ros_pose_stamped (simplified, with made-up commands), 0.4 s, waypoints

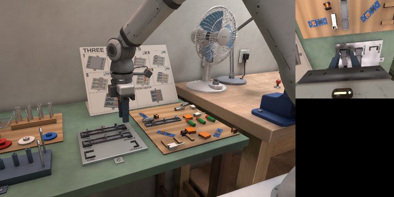R 503 291 896, 0 0 -100, -100 -5 0, 34. Camera -95 420 1172, 89 -32 -33, -34 -94 0
pose: {position: {x: 0.5029, y: 0.2910, z: 0.8956}, orientation: {x: -0.726, y: 0.687, z: 0.002, w: 0.000}}
gripper: {position: 0.0339}

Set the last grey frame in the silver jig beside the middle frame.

pose: {position: {x: 0.5011, y: 0.1436, z: 0.8931}, orientation: {x: -0.721, y: 0.693, z: 0.000, w: 0.001}}
